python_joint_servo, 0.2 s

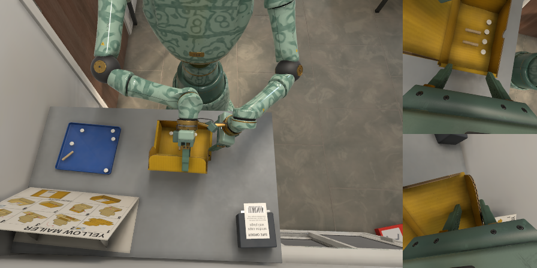R joints 69 12 -87 89 31 -92 24, 602 -4 168, 87 0 -49, 49 1 87, 41. L joints 39 22 -39 94 92 -108 -14, 463 82 76, 0 -44 -90, -100 1 0, 79. Torso joints 361. Base. Camera 833 68 1029, -37 -3 -93, -6 100 -1
right.servo_j([1.196, 0.208, -1.520, 1.555, 0.533, -1.614, 0.416])
right.gripper.move(0.041)
left.servo_j([0.675, 0.382, -0.686, 1.645, 1.609, -1.884, -0.237])
left.gripper.move(0.079)
torso.move(0.361)
base.move(0.000, 0.000, 0.000)

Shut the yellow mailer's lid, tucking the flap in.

right.servo_j([1.192, 0.222, -1.432, 1.663, 0.727, -1.772, 0.391])
right.gripper.move(0.065)
left.servo_j([0.670, 0.369, -0.696, 1.616, 1.586, -1.880, -0.250])
torso.move(0.360)
